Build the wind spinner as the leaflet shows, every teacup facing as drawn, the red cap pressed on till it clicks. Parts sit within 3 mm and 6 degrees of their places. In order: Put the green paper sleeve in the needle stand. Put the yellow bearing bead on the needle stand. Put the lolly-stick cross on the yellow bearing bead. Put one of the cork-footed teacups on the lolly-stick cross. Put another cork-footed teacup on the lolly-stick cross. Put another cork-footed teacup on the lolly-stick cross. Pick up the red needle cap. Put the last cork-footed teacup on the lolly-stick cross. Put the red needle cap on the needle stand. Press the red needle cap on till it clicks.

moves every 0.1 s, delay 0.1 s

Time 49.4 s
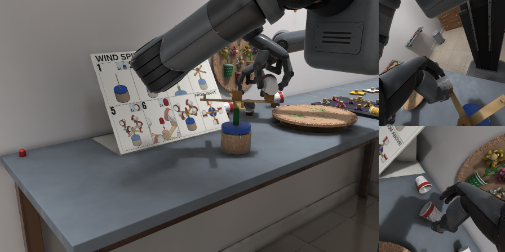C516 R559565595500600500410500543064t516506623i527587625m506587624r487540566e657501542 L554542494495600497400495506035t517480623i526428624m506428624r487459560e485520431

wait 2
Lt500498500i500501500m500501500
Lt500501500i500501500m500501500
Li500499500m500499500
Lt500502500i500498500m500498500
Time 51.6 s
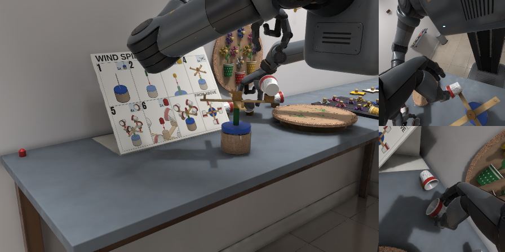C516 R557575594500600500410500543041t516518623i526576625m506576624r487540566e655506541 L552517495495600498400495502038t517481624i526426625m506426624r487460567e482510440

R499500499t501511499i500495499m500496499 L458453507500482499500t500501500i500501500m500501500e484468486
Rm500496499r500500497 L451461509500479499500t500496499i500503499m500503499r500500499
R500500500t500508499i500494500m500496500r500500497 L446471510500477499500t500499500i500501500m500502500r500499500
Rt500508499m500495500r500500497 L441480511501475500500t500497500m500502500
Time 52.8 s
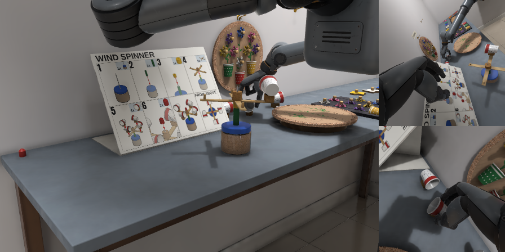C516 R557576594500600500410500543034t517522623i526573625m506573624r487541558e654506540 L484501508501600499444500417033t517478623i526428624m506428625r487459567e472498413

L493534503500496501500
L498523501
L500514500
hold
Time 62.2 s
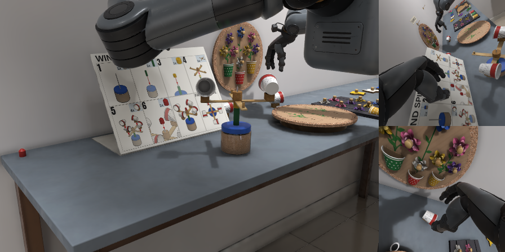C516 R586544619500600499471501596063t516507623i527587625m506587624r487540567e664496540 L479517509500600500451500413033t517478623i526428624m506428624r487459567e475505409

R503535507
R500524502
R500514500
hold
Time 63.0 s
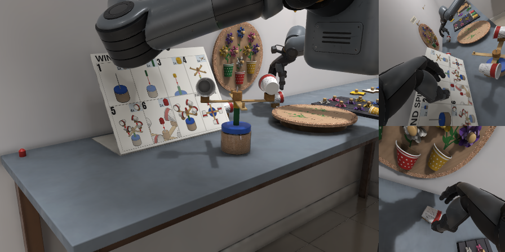C516 R590564626500600500477500597063t516507623i527587625m506587624r487540567e661504539 L479517509500600500451500413033t517478623i526428624m506428624r487459567e475505409

R497519499t500504500i500497500m500497500
R497524499t500510500i499492500m500492500e493508499
R498523499t500513500i499488500m500488500e494507499
R499517500t500511500i499488500m500488500
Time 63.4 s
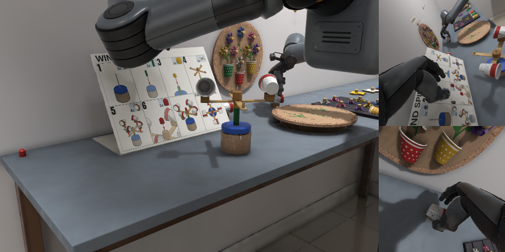C516 R589572625500600500477500597052t516513623i527581625m506582624r487540567e659506539 L479517509500600500451500413033t517478623i526428624m506428624r487459567e475505409

R500512499t500502500i500499500m500499500
R501505500t501504500i500499500m500499500r500500497
R501503500i500499500m500498500
Rt501505500r500500497
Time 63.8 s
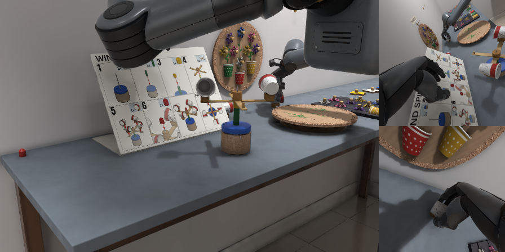C516 R589576625500600500477500597039t517520624i526575625m506576624r487540565e657509539 L479517509500600500451500413033t517478623i526428624m506428624r487459567e475505409

Ri500497499r500500497
Rt500505499i500497499m500497499
Rt500505499r500501498
Rr500501498
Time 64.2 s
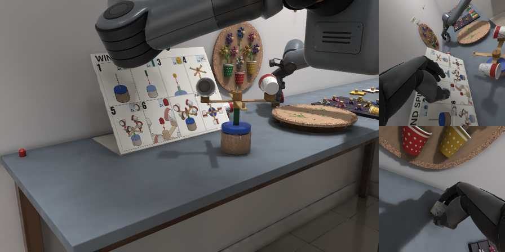C516 R589576625500600500477500597037t517520624i526574624m506574625r487540562e657509539 L479517509500600500451500413033t517478623i526428624m506428624r487459567e475505409

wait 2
R499486498500499500500
R497471495500496500500
R492460485500487500500
R486457472500477500500
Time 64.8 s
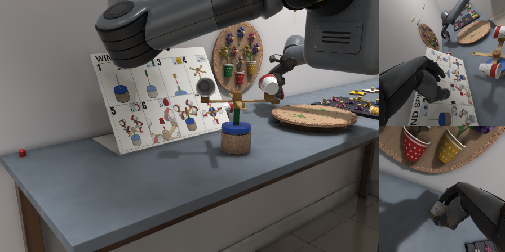C516 R588570624500600500475500597036t517521623i526574624m506574624r487541560e659506539 L479517509500600500451500413033t517478623i526428624m506428624r487459567e475505409

R481459463500470500500
R479466459500467500500e519473498
R477471458499466501500e514473499
R477475458499465501500e508479500
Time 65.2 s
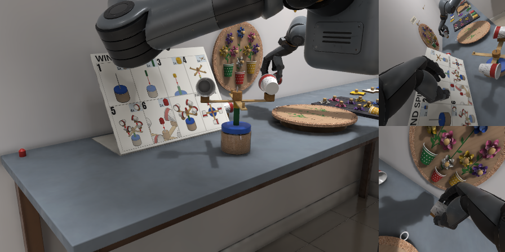C516 R581553610500600501438499578036t517521623i526574624m506574624r487541560e669495538 L479517509500600500451500413033t517478623i526428624m506428624r487459567e475505409

R477477458499464500500
R477479457499464500500
R477480457499465501500
R476481457499465501500
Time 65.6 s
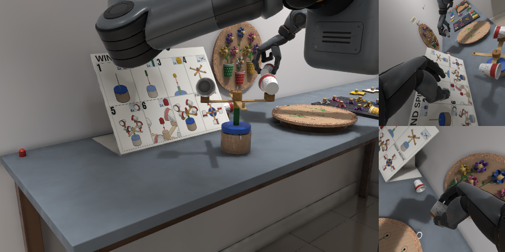C516 R571543591500600501407500536036t517521623i526574624m506574624r487541560e671488538 L479517509500600500451500413033t517478623i526428624m506428624r487459567e475505409

R476483458499465501500
R477484458499465501500
R477486457499464500500
R476486457500465500500
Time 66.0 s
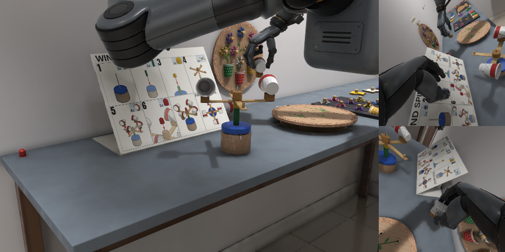C516 R561536572499600501401499484036t517521623i526574624m506574624r487541560e666488541 L479517509500600500451500413033t517478623i526428624m506428624r487459567e475505409

R476487457499465500500
R477489457499465500500e465505510
R477490457499465501500e462504509
R477491458499465500500e458504507
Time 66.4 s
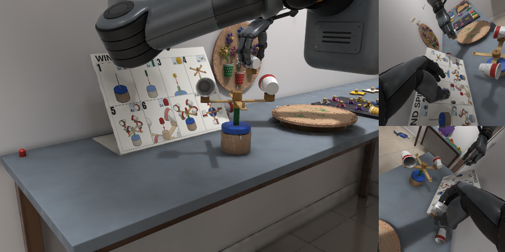C516 R551531554498600500423499436036t517521623i526574624m506574624r487541560e652491546 L479517509500600500451500413033t517478623i526428624m506428624r487459567e475505409

R477492457499465500500e453503505
R477494457499466500500e452501502
R477496459500467500500
R479499460500468500500
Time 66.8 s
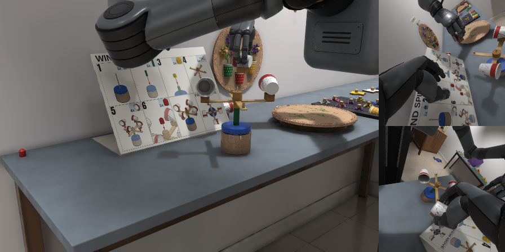C516 R541527535498600498466498406036t517521623i526574624m506574624r487541560e633492548 L479517509500600500451500413033t517478623i526428624m506428624r487459567e475505409

R482503465499472500500
R486506473499478500500
R491509483500486500500
R496510491500493500500
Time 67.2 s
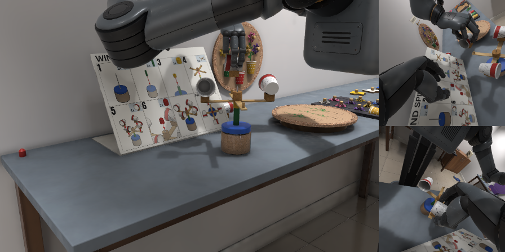C516 R533528520499600497508497400036t517521623i526574624m506574624r487541560e614494545 L479517509500600500451500413033t517478623i526428624m506428624r487459567e475505409

R499507496500497500500
hold
hold
hold
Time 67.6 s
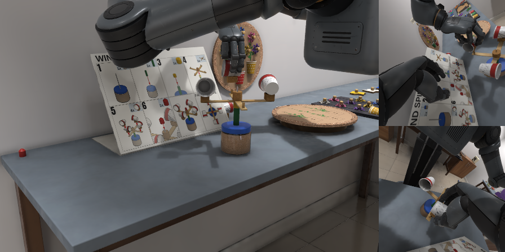C516 R532531517500600497516497401036t517521623i526574624m506574624r487541560e611495544 L479517509500600500451500413033t517478623i526428624m506428624r487459567e475505409

R500505501
R501510501500500501500
R501511501
R501508501
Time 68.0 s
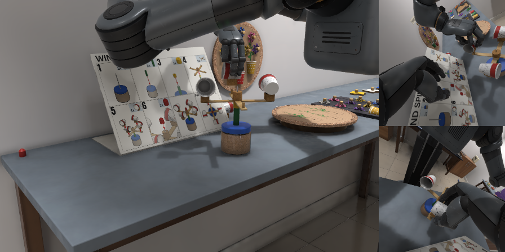C516 R532534518499600497515497401036t517521623i526574624m506574624r487541560e611496543 L479517509500600500451500413033t517478623i526428624m506428624r487459567e475505409

R500506500
R500505499501500500500
R500505499
R500505499
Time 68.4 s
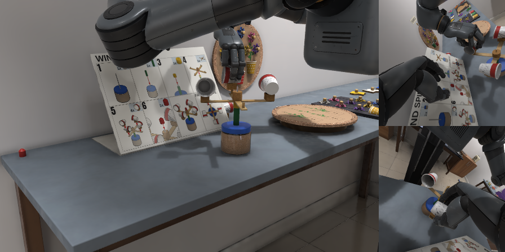C516 R532537518499600498515498401036t517521623i526574624m506574624r487541560e612497543 L479517509500600500451500413033t517478623i526428624m506428624r487459567e475505409

hold
hold
hold
R500503500
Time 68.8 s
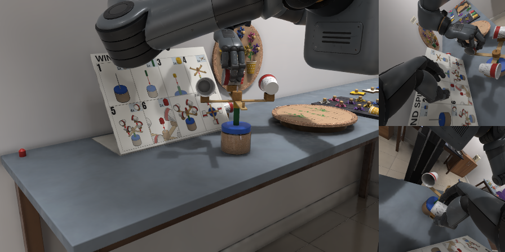C516 R532538518499600498515498401036t517521623i526574624m506574624r487541560e612498543 L479517509500600500451500413033t517478623i526428624m506428624r487459567e475505409

R500506500
R501507500
R500506500e502498501
R500503500e500498501
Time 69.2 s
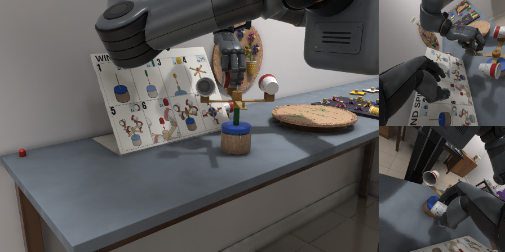C516 R532540517499600498515498401036t517521623i526574624m506574624r487541560e612499543 L479517509500600500451500413033t517478623i526428624m506428624r487459567e475505409

hold
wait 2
Rt500502500i500499500m500499500
Rt500499500i500499500m500499500
Ri500501500m500501500
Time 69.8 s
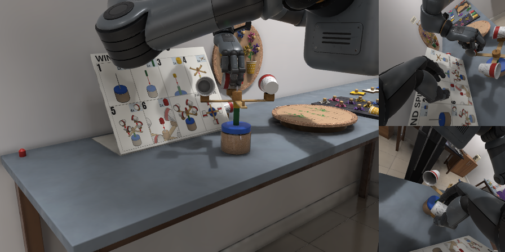C516 R532541517499600498515498401037t517521624i526574624m506574624r487541560e612498543 L479517509500600500451500413033t517478623i526428624m506428624r487459567e475505409

Rt500498500i500502500m500502500
Rt500498500i500503500m500503500
Rt500497500i500503500m500503500
Rt500492500i501507500m500507500r500499503
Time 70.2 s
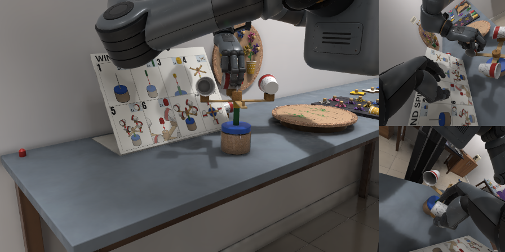C516 R532541517499600498515498401041t517518624i526576624m506576624r487541560e612498543 L479517509500600500451500413033t517478623i526428624m506428624r487459567e475505409

Rr500499504
Rr500499505
hold
Rr500500503
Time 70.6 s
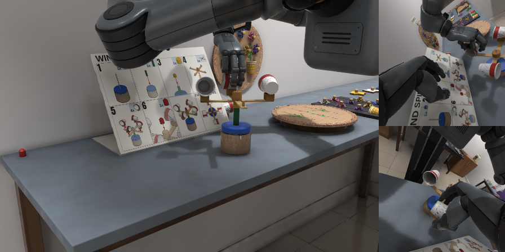C516 R532541517499600498515498401054t517511624i527582624m506583624r487540565e612498543 L479517509500600500451500413033t517478623i526428624m506428624r487459567e475505409

hold
R500493500t500495500i500505500m500504500 L495496498500496500500
R500479500 L485490496500490499500
R500462502500502500500 L472487493500482498500
R500447505500507500500 L459490490499473498500
